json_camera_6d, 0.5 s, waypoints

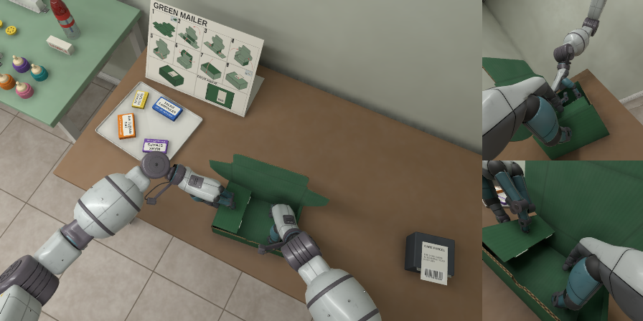R 98 212 1255, -21 37 90, 8 -91 40, 37, tips 22 19 153, 22 97 155, 9 54 93. L -55 140 1221, 47 47 75, -84 -2 54, 23, tips 21 -29 153, 22 -89 154, 9 -55 93. Base. Camera 1260, 0 -40 -92
{"right": {"position": [0.098, 0.212, 1.255], "rotation": [-0.974, -0.153, -0.167, 0.076, -0.914, 0.398], "gripper": 0.037, "thumb": [0.022, 0.019, 0.153], "index": [0.022, 0.097, 0.155], "middle": [0.009, 0.054, 0.093]}, "left": {"position": [-0.055, 0.140, 1.221], "rotation": [-0.271, 0.880, -0.389, -0.842, -0.021, 0.539], "gripper": 0.023, "thumb": [0.021, -0.029, 0.153], "index": [0.022, -0.089, 0.154], "middle": [0.009, -0.055, 0.093]}, "base": [0.000, 0.000, 0.000]}

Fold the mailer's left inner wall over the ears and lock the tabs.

{"right": {"position": [0.098, 0.220, 1.268], "rotation": [-0.973, -0.158, -0.168, 0.078, -0.912, 0.403], "gripper": 0.038, "thumb": [0.023, 0.019, 0.154], "index": [0.021, 0.100, 0.154], "middle": [0.009, 0.054, 0.093]}, "left": {"position": [-0.049, 0.148, 1.236], "rotation": [-0.283, 0.878, -0.385, -0.951, -0.205, 0.232], "gripper": 0.015, "thumb": [0.022, -0.033, 0.153], "index": [0.023, -0.081, 0.153], "middle": [0.009, -0.055, 0.089]}, "base": [0.000, 0.000, 0.000]}
